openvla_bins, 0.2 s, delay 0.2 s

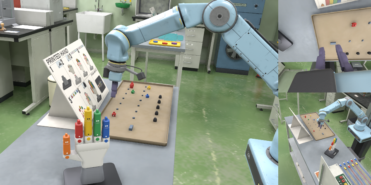R -92 3 993, -14 94 32, 4 -32 95, 27. Base. Camera 1430, 7 -93 -37

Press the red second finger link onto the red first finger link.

131 130 170 124 142 131 96 128 128 128
